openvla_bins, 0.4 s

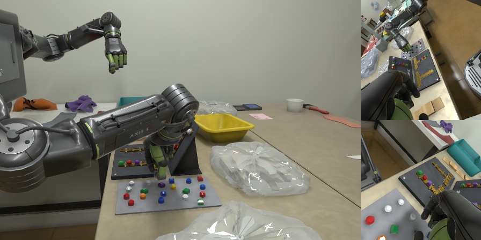R -60 137 736, 0 97 24, -41 -22 89, 11, tips 18 29 107, 17 66 108, 6 43 74, -10 40 66, -21 39 59. L -257 -173 1150, 0 97 24, -31 -23 92, 17, tips 17 -25 106, 17 -70 108, 6 -44 74, -10 -40 66, -21 -39 59. Base. Camera 1098, 0 -97 -23

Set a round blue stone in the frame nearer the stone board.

142 142 102 129 94 119 29 128 128 128 128 128 128 128 128 128 128 128 128 128 128 128 128 128 128 128 128 128 46 128 128 128 128 128 128 128 128 128 128 128 128 128 128 128 128 128 128
